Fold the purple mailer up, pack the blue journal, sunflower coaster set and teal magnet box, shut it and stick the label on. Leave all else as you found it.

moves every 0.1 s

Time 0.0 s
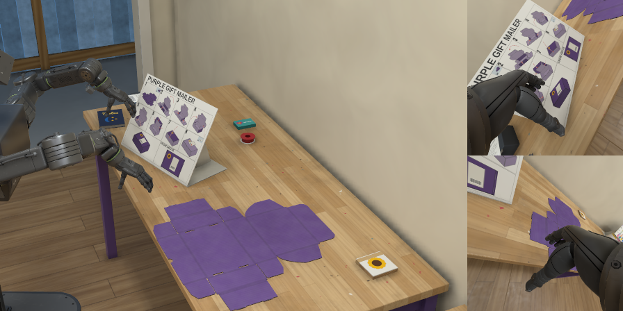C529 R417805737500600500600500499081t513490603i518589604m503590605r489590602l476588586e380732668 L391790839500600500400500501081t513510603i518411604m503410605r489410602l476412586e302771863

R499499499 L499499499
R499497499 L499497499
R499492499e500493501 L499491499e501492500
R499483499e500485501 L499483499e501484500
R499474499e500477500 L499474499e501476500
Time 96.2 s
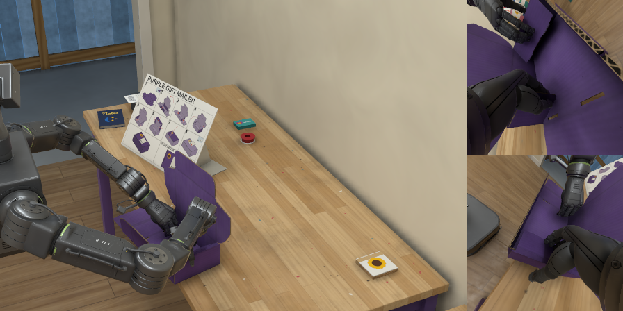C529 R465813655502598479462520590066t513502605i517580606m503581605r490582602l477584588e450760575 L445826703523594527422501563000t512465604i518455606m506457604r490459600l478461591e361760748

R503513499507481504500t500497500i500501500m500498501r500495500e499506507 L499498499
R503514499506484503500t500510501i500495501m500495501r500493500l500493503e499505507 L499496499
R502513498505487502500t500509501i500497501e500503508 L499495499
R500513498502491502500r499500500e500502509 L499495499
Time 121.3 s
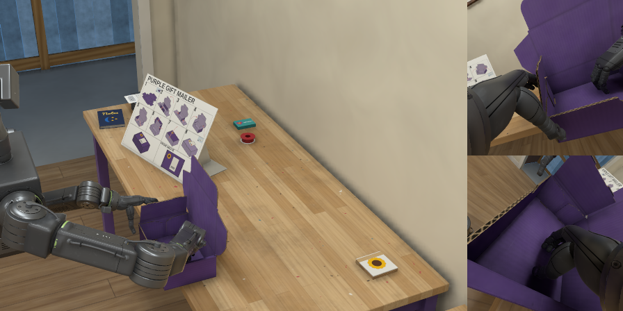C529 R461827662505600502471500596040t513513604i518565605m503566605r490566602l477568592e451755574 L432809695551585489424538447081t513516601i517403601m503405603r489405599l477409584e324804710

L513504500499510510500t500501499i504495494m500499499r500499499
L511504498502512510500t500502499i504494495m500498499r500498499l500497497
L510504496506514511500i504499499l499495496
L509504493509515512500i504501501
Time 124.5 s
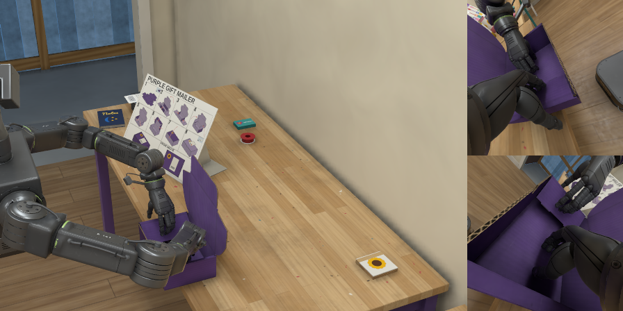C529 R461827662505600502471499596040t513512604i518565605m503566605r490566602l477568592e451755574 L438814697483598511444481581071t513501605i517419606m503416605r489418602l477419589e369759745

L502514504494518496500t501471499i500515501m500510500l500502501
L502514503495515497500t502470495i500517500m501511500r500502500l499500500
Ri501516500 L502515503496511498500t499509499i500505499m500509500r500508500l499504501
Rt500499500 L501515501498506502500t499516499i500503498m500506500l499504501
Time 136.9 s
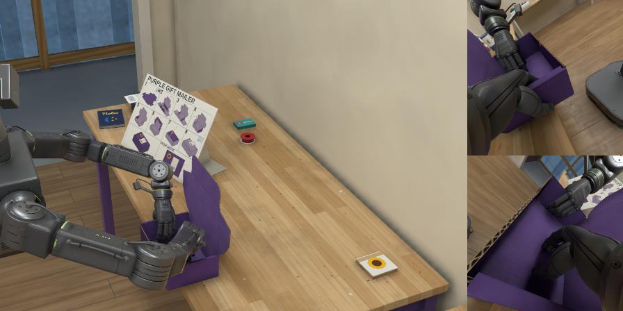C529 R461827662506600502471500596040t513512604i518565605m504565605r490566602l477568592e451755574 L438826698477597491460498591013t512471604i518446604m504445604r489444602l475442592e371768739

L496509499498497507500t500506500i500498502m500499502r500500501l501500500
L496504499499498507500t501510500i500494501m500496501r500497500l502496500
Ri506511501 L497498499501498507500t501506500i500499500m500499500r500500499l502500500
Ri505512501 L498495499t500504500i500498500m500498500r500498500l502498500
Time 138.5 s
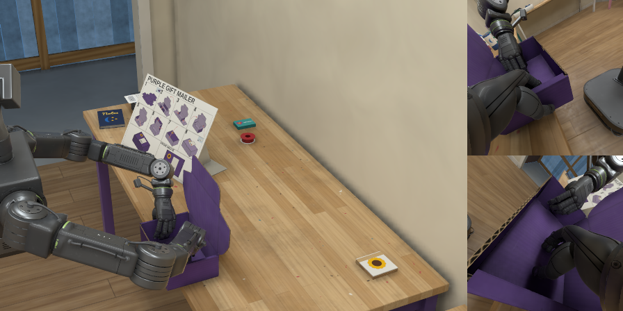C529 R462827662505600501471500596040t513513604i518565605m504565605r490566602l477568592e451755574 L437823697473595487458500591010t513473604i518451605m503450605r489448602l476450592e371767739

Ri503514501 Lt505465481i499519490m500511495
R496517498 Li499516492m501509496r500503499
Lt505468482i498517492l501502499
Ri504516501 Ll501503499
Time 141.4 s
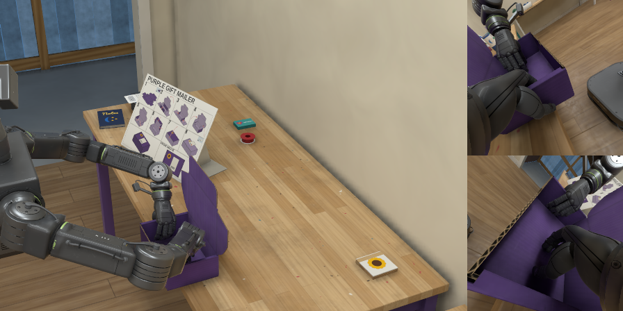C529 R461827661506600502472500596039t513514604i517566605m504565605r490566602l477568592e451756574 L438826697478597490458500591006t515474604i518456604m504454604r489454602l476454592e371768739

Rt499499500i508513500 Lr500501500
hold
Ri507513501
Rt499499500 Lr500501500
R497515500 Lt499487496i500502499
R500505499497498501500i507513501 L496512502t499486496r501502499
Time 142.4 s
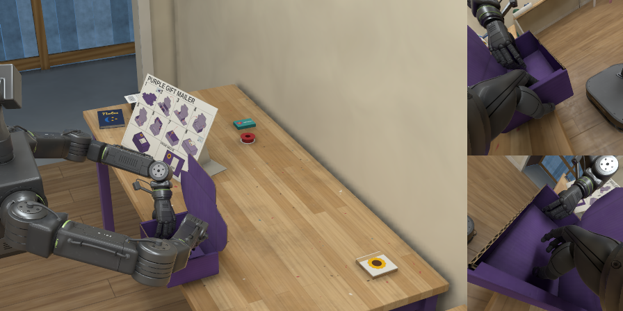C529 R462818661503600500470501595047t512513604i525579606m504565605r490566602l477568592e452752572 L437826698476596489458500591006t514472604i518454604m503453604r490454602l476454592e370768740

R492446491496499510500i495491500 L497497500t500486495i499506498m501503499r500502499
R495461479494497514500i493490500
R499476466493494517500i496492499
R503487457493491519500i498495499 Lm500503499
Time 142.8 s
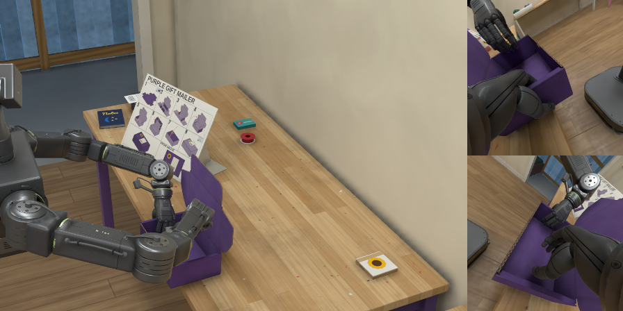C529 R460807656492600495468502595042t513513604i519569606m504565605r490566602l477568592e452746568 L437825697474596488458500591005t514472604i517454605m504454604r490454602l476455592e370767740

R504495455494490519500t500501500i499500499l500499500
R503506464496492514500i500499500
R501519476497494509500t500506500i500497500m500499500r500497500l500496500e498509500
R500539488t500502500i500498500m500498500r500498500l500498500 L498501500
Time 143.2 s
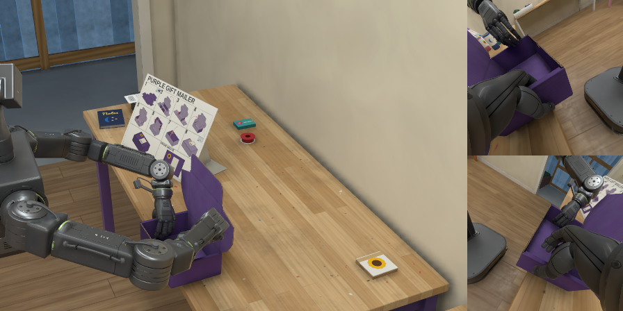C529 R462808644476596488459501591037t513515604i518565605m504565605r490564602l477566592e451748565 L437825697473596488458500591005t514472604i517454605m503454605r490454602l476455592e371767740

R499554494t500504500i500495500m500495500r500495500l500495500
R499551497t500503500i500495500r500496500l500496500
R499538499500500500500t500504500m500495500r500496500l500495500
R499521499t500504500i500495500m500495500r500496500l500495500
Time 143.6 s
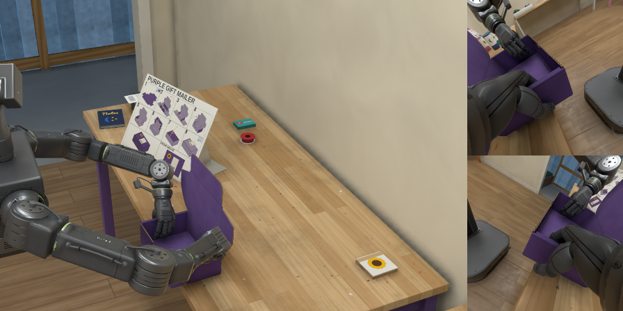C529 R462823643475596487458501591028t513519604i518560605m504559605r490560602l477561592e450755568 L437825697473596488458500591005t514472604i517454605m503454605r490454602l476455592e370767740

Rt499504500i500495500r500496500
Rt499500500i500499500m499500500 Lt501485495i500507497l501501500
R499503499t500505499i500497500m500499500
Rt500501500i500499500m500499500
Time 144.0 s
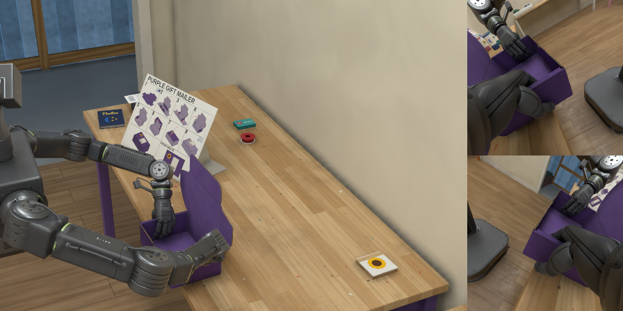C529 R462824643476596488458501591022t513522604i518557605m503557605r490556602l477558592e450756568 L437825697474596488458500591005t514472604i518454605m503454605r490454602l476455592e370767740

Rt500504500i500498500m500499500
Rt501508498i500495498m500497499
Rt500501500i500499500m500499500r500497500l500497500
R499503499t500504499i500497500m500498500r500496500l500496500
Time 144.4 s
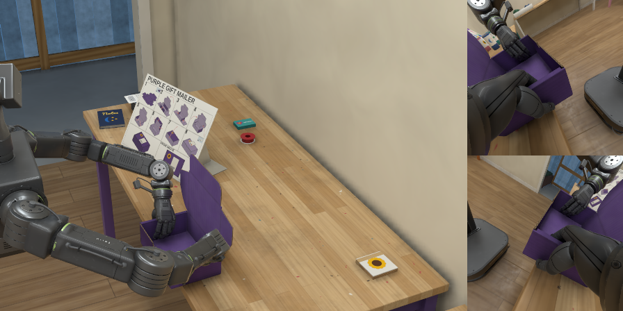C529 R462824643476596488458501591015t513527603i518553605m504555605r490555602l477556592e450756568 L437825697474596488458500591005t514471604i518454605m503454605r490454602l476455592e370767740

Rt499499501m500497501
Rt500502500i500499500m500499500
Rt501508498i499497499m500498499
Rt501514496i499494498m500496499 Li499508497m500504498l500501500
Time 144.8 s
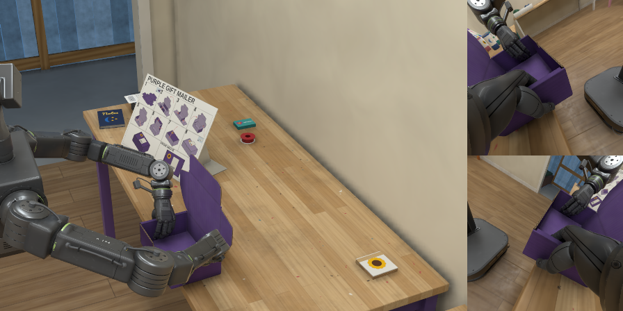C529 R462824643476596488458501591009t513531603i517552605m504553605r490553602l477554592e450756568 L437825697474596488458500591005t514471604i518454605m503454605r490454602l476455592e370767740

Rt501508498i500496499m500498500r500496500l500497500
Rt501509497i500495498m500497499l500496500
hold
Rt501510497i500494499m500497499r500498499
R499503499r500498499 L499499500
Rt501510496
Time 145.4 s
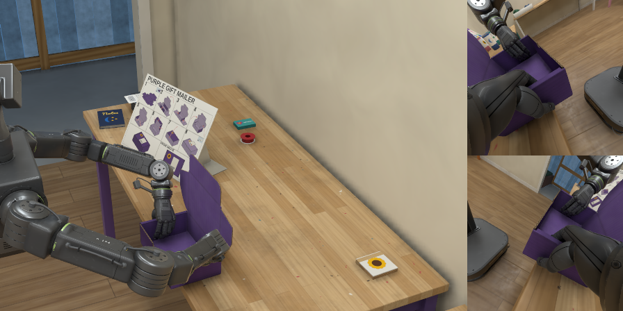C529 R462824643476596488458501591006t513532603i518550605m503551605r490551602l476551592e450756568 L437825697474596488458500591005t514472604i517454605m503454605r490454602l476455592e371768740

Rt501511496i499494498m500496499
R499501499
R501500500 L501498501
R510499504i500494498 L510497505
R520499508 L521497509499500501500
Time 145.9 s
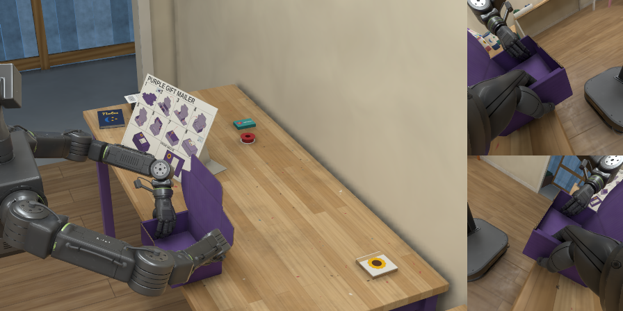C529 R463824644476596488458501591005t513532603i517549605m503550605r490551602l476551592e450756569 L438824698473596488458500591005t514472604i517454605m503454605r490454602l476455592e371767739

R530500512499501501500 L531498513e531492482
R535501514 L536500515e538489477
R536504514 L537503515e541486473
R533506513 L534505514500500500500e540489468
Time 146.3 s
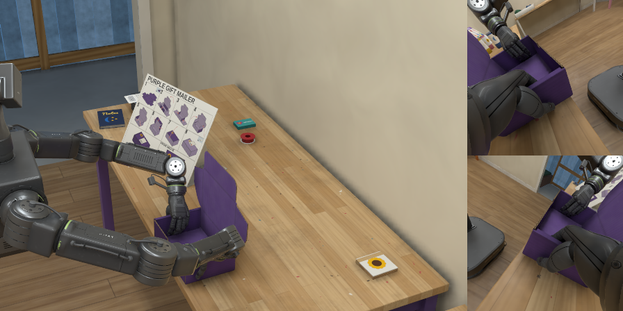C529 R472824648475596488458501591005t513532603i517549605m503550605r490551602l476551592e451757579 L447825702473595487459501591005t514472604i517454605m503454605r490454602l476455592e381765734

R525506510 L526505511e533493471
R517506506t500509497i500495498m500498499r500499500 L517505508t501489497i500506498m500503499r500501500
R509505503499501501500t500503499i500498500m500499500 L509504505t500496499i500502499m500501499r500501500
Rt501500500i500499500m501500500r500501500l500501500 Lt500501500i500499500m500499500r500499500l500499500
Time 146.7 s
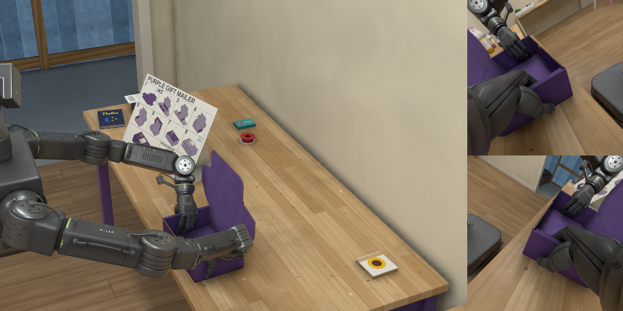C529 R479824651476596488458501591006t513531603i518550605m503551605r489551602l476551592e450758589 L455825705475596488459501591006t514473605i517454605m503454605r489454602l476456592e389763728

Rt500501500i500499500m500499500r500500499l500501500 Li500498500m500498500r500498500l500498500
Rt500501500i500499500m500499500r500500499 Lt500501500
Rr500499500l500499500
Rt500499499i500502499m500502499r500502500l500502500 L499503500t500502500i500498500m500497500r500497500l500497500
Rt500495499i500505499m500506499r500505500l500505500 Lt500505499i500493500m500492500r500492500l500493500
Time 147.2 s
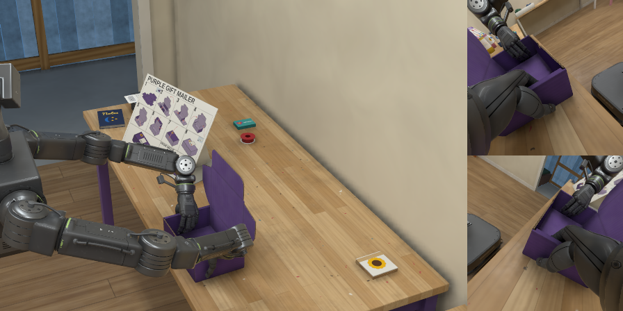C529 R479825651477597488458501591008t513530604i518550606m503551605r489552602l476552592e450758589 L455825706475596488459500591009t514474605i517452605m503452605r490453602l476454592e389762727

Ri500506499m500507499r500505500 Lt499504499i500492500r500492500l500491500
Rt500496500i500504500m500504500l500504500 Lt499502500r500494500
R500501498t500495501i500503501m500503501r500503500l500505500 L498501500t499501501i501496501m500497501r500496500l500494500
R500491499t499493501i500504501m500503501r500505500l501506500 L499491500t499504501i501495501m500495501r500494500l501492500
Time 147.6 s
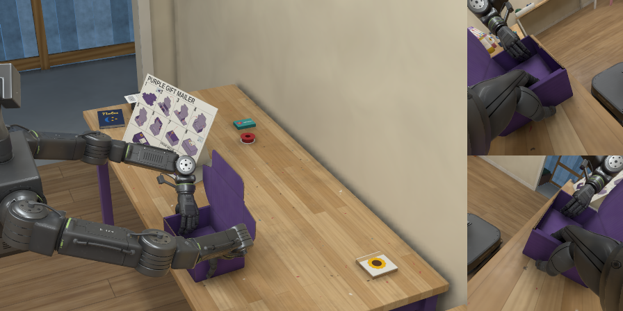C529 R479825651477597488458501591018t513526603i518556605m503557604r489556602l476557592e450758589 L455825705474596488459500591021t513478604i517445605m503445605r489444602l476445592e389762727

R500478499r500504500 L499478501t500502500i501497500m500497500r500497500l501495499e500484509
R499457499t500492501i500507500m500506500r500506500l501507500 L500457501t500507500i500493500m500493500r500493500l501492499e499470517
R498440499500501501500t500497501i500502500m500502500r500501500l500502500e509468482 L498440500t500501500i500499500m500499500r500499500l500499500e497459521
R496437499501501500500t500493500i500506500m500506500r500506500l500506500 L496438499499499500500t500505500i500495500m500495500r500495500l500495500e494461521
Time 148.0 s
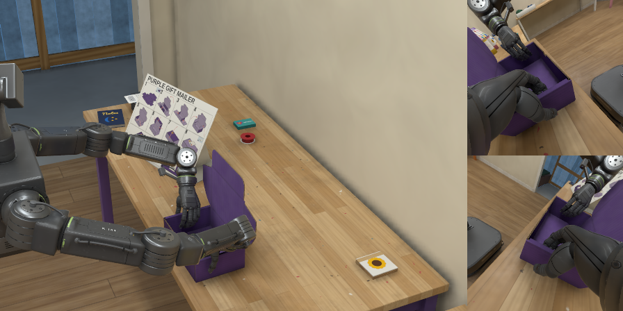C529 R480815651475596487459501591032t513517605i518562605m503562605r489563602l477565592e452753585 L456816706473596488459500591032t513483605i518438606m503439605r489438602l477436592e388755732

R496445497503503499500t500498500i500501500m500501500r500501500l500501499 L495446500498497498500t500501500i500499500m500498500r500499500l500499500
R496459494507509497500t500493500i500507500m500506500r500506500l500506499 L493459503497491493500t500507500i500493500m500493500r500493500l500493500
R496470489513516494500t500498500i500502500m500501500r500501500l500501500 L489470506495483486500t500501500i500499500m500499500r500499500l500499500
R493477483521525490500t500494500i500506500m500506500r500506500l500505500 L483477508493474479500t500506500i500494500m500494500r500494500l500496500
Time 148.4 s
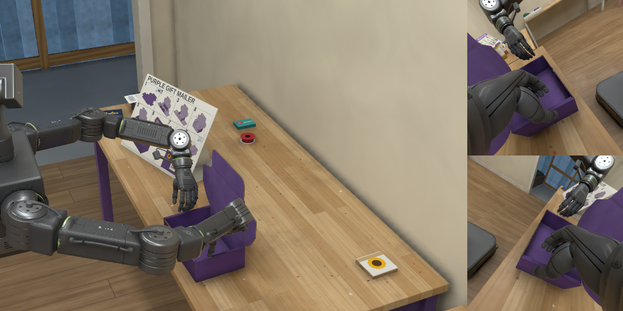C529 R479801650478597495466497594042t512512605i518567606m503567605r489567602l477569592e453746574 L455801707480597484452505588041t513487605i518434606m503434605r489433602l477432592e381747740

R490481478527532487500t500498500i500501500m500502500r500502500l500501500e472501411 L477481509491466473500t500501500i500499500m501499500r500499500l500499500
R487483473531539485500t500495500i500505500m500505500r500505500l500504500e461501407 L473482510489460468500t500506500i500494500m501494500r500494500l500494500
R487484472532541485500t500498500i500502500m500502500r500502500l500502500e455498414 L471484510489458467500t500502500i500499500m500499500r500499500l500498500
R488486476527535488500t500496500i500505500m500504500r500505500l501502500 L475486508490465473500t500506500i500495500m500495500r500495500l500495500
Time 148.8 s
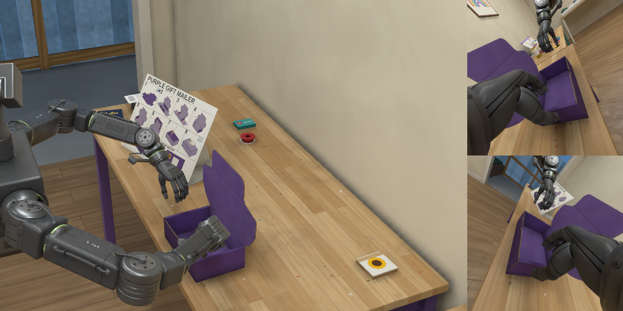C529 R477796644496596528499472596050t512508605i518571606m503571605r489571602l477573592e444746547 L449796710517596476428529563049t513491605i518430606m504430605r489430602l477428592e355747753

R491489482521526492500t500497500i500503500m500503500r500503500 L481489506492474480500
R494492488514518495500 L487491504494482486500e473484507
R497495491510515496500 L490493500495487490500l500499500e481495504
R495495493509512497500 L490493499495488492500m500499500r500499500e477513501
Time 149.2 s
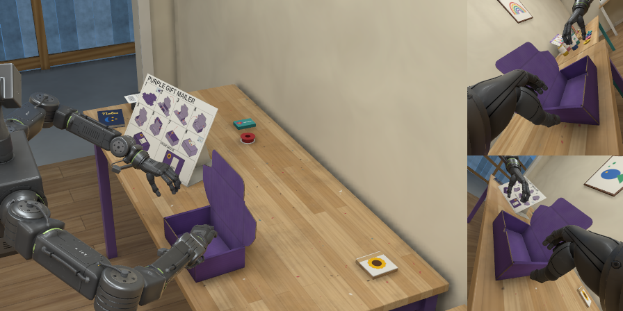C529 R476793640513589544520454587055t512505605i518574606m503573605r489574602l478573592e437743536 L445793712541589478422546541055t513495605i518427606m504427605r489426602l477425592e343744756

R491493496509510497500 L490493499496489492500
R491491494509511498500t500497500i500503500m500503500r500503500l499505499e477532483 L490491503496486493500t500503500i500497500m500497500r500497500l500498499
R493485490508516498500e469547480 L489486506496483493500
R498480484506522499500e462556476 L488480509496480495500i500497500m500497500r500497500l500497499
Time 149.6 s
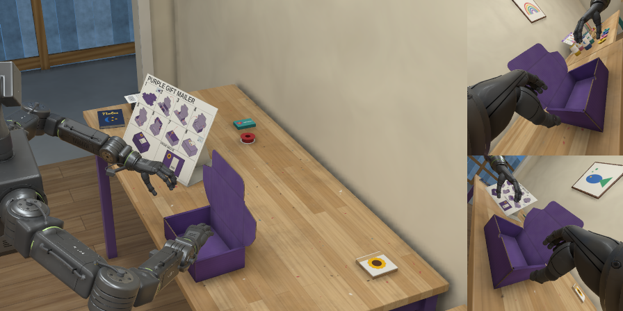C529 R472791640516584551525446581060t512504605i518576606m503576605r489576602l477577591e434745533 L442791711549585480421553529060t513497605i518425606m503425605r489424602l477425592e334753754

R506461476504529500500t500495500i500504500m500504500r500504500l500504499 L488465512497478498500t500504500i500495500m500495500r500496500l499494498
R509445475501529501500t500497500i500502500m500503500r500503500l500502499 L489450513498478502500i500496500m500497500l499495498e486495501
R507428480496526504500t500492500i500507500m500508500r500508500l500506497 L491432514500479507500t500508500i500493500m500493500r500493500l499493497
R505416486491522507500t500497500i500503500m500503500r500503500l500503499 L493419515502480512500t500503500i500497500m500497500r500496500l500497499
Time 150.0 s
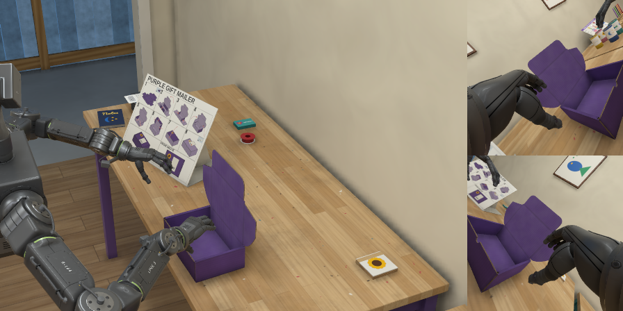C529 R474780634527584547544445571067t512500605i518579606m503579605r489579602l477579590e426751526 L439781715553584488417554511068t513501605i518420606m503421605r489421602l477420590e329754754

R503405489486520510500t500493499i500506499m500507500r500507500l500506497 L494407515503482517500t500507499i500494499m500492500r500492500l500494497
R500401490483517512500t500494499i500507499m500507500r500506500l500506497 L494402514503484521500t500506499i500494499m500493500r500493500l500495497
R497421492485511510500l499506497 L493422508503490518500
R495450495r500504500l499505497 L494450503502495512500
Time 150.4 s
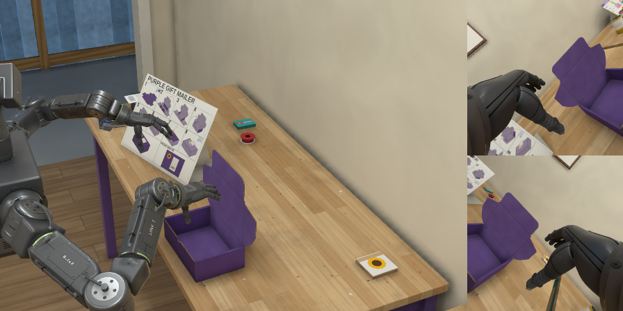C529 R477753630527592530564460565081t512492604i518587605m503588606r489588602l477584588e434744533 L438754721540592499408539494081t512508604i518412605m503412606r489411602l477414587e339746756

hold
L497491499t500501500
R497496499499500500500
R498499500
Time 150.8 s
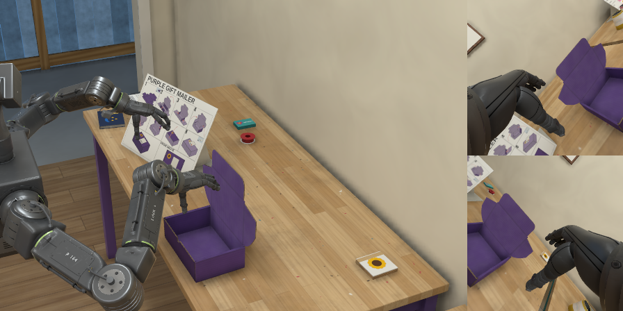C529 R475744629525594523568467566081t512490603i518589604m503589605r489590602l477585587e437742535 L437745721532595501406532492081t512511603i518413605m503411605r489410602l477414587e343743756

R499500500
hold
hold
L498499499
R498499499 L497498498
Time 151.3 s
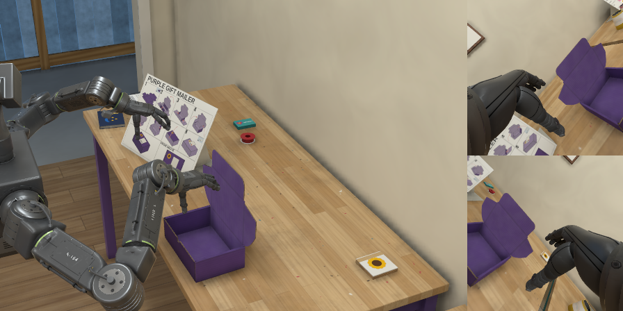C529 R475744629525594522568467566081t512490603i518589604m503589605r489590602l477585587e437742536 L437745721532595501406532492081t512511603i518413605m503411605r489410602l477414587e343743756

R497499499 L497498498
L497498498
hold
hold
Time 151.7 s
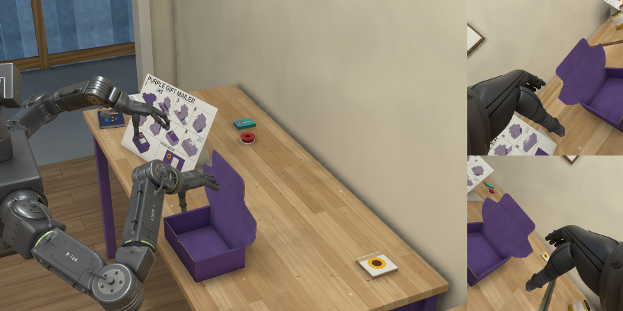C529 R475744629525594522568467566081t512490603i518589604m503589605r489590602l477585587e437742535 L436745720532595501406532492081t512511603i518413605m503411605r489410602l477414587e343743756

R499499500
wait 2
B500503500
B501509500
B501517500
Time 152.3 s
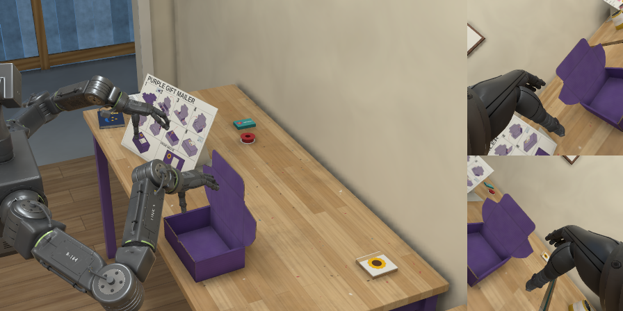C529 R475744629524594523568467566081t512490603i518589604m503589605r489590602l477585587e437742537 L436745721532595501406532493081t512511603i518413605m503411605r489410602l477414587e342743757

B502525500
B502533500
B503540500
B503547500
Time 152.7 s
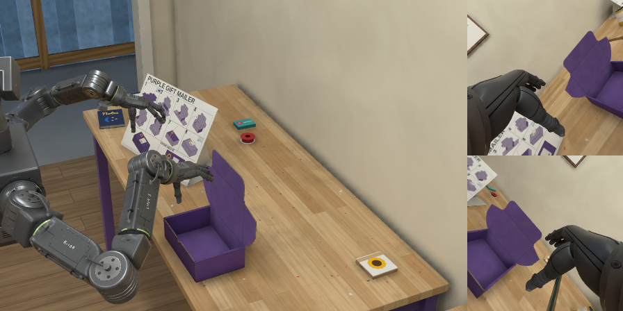C529 R470744642524594523568467566081t512490603i518589604m503589605r489590602l477585587e433742549 L431745734532595501406532492081t512511603i518413605m503411605r489410602l477414587e338743770

B504553500
B504559500
B505563500
B505566500
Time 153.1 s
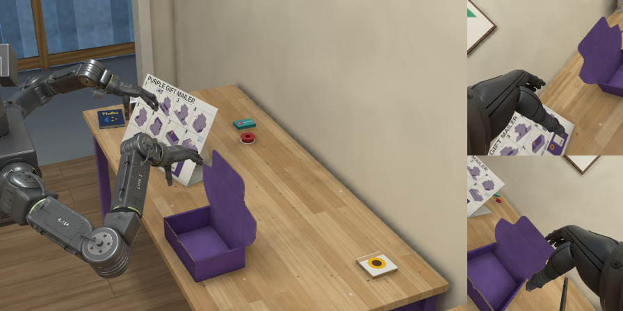C529 R462744665524594523568467566081t512490603i518589604m503589605r489590602l477585587e424742572 L423745756532595501406532493081t512511603i518413605m503411605r489410602l477414587e330743792

B505569500
B505571500
B505572500
B505571501
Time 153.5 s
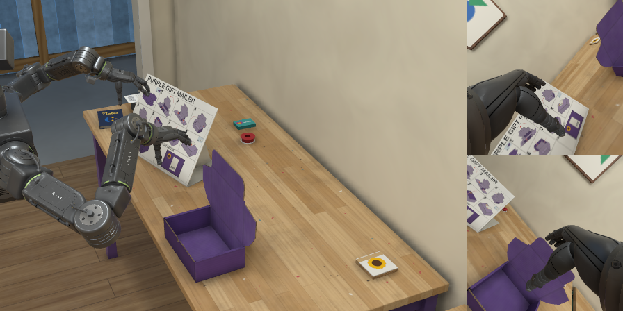C529 R452744693525594523568467566081t512490603i518589604m503589605r489590602l477585587e414742600 L413745784532595501406532493081t512511603i518413605m503411605r489410602l477414587e320743820

B505570501
B505567500
B505564500
B504560500
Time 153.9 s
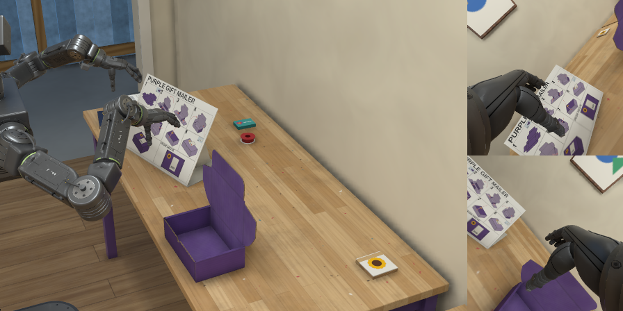C529 R443744720525594522567467566081t512490603i518589604m503589605r489590602l477585587e405742627 L404745812532595501406532492081t512511603i518413605m503411605r489410602l477414587e310743847

B504555500
B503549500
B503542500
B502535500
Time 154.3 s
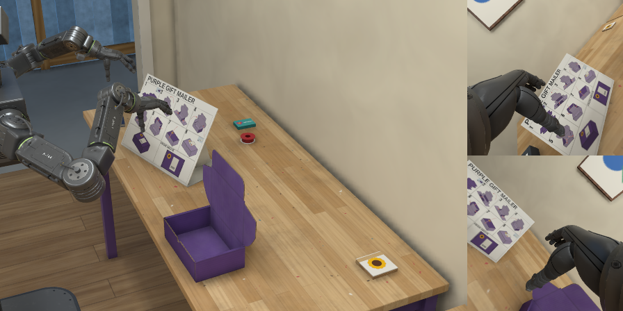C529 R435744740525594522567467566081t512490603i518589604m503589605r489590602l477585587e398742646 L396745832532595501406532492081t512511603i518413605m503411605r489410602l477414587e303743867

B502528500
B502520500
B501511500
hold
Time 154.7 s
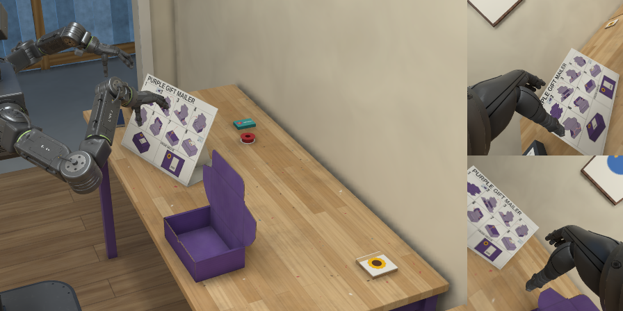C529 R432744749525594522567467566081t512490603i518589604m503589605r489590602l477585587e395742655 L393745840532595501406532492081t512511603i518413605m503411605r489410602l477414587e300743875

hold
hold
hold
hold
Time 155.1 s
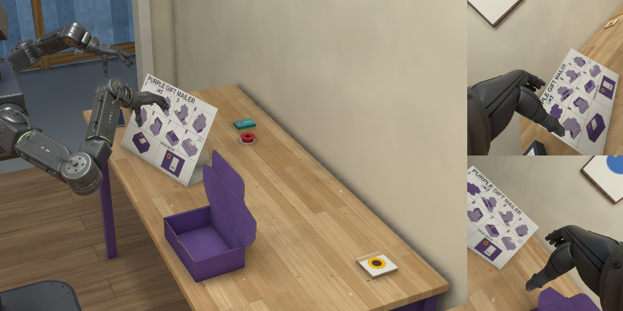C529 R433744748524594523567467566081t512490603i518589604m503589605r489590602l477585587e395742655 L394745839532595501406532492081t512511603i518413605m503411605r489410602l477414587e300743875

L490518519500499503500t500501500i500497499m500498499r500499499l500497498
L482535535501497505500t500502499i500496498m500497499r500498499l500496497
L474550550502496508500t500504498i500494497m500495498r500495497
L471556557502496508500t500501499i500497498m500499499r500498499
